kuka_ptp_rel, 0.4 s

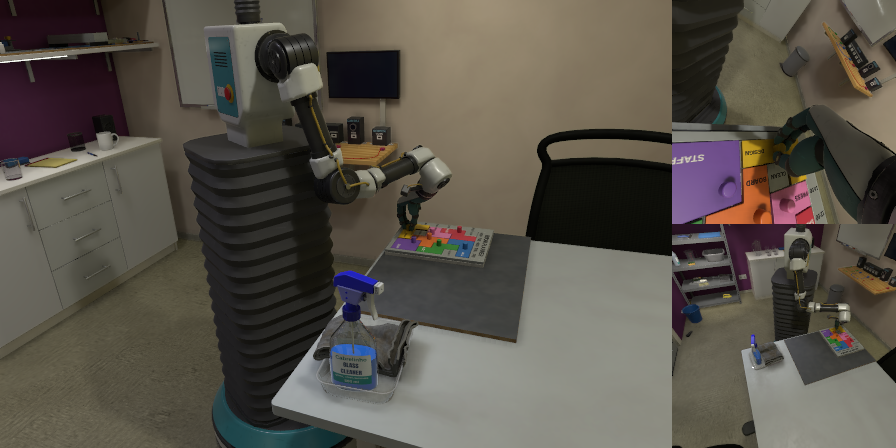R joints 6 12 92 50 -93 -86, 378 -194 48, 5 2 -100, 2 100 2, 7, tips 15 35 124, 24 58 125, 7 55 125, -10 43 56, -22 42 51. Torso joints 444. Base. Camera -603 -1260 664, 51 77 -38, 82 -57 -5

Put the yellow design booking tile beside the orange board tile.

PTP_REL {A1 0.13, A2 -0.16, A3 -0.40, A4 -0.17, A5 0.17, A6 -0.23}
GRIP(0.0)
SET_thumb({thumb_x 0.0, thumb_y -7.7, thumb_z 2.9})
SET_index({index_x 1.6, index_y 2.5, index_z 1.5})
SET_middle({middle_x 0.6, middle_y 3.6, middle_z 2.6})
